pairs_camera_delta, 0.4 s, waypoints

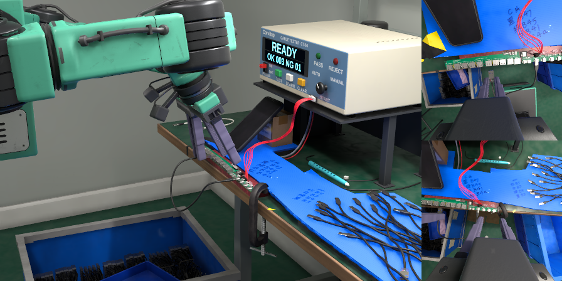R 34 24 1213, 42 78 46, 41 30 -86, 39. L -25 26 1369, 14 92 37, 39 30 -87, 11. Camera 497, -1 -94 -33

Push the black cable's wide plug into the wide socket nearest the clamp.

R: position x=+6 y=-2 z=-55 rotation rx=-1.0 ry=-1.4 rz=+2.2 grip=+20 | L: position x=+7 y=+11 z=-21 rotation rx=+0.1 ry=-0.4 rz=-0.2 grip=-11
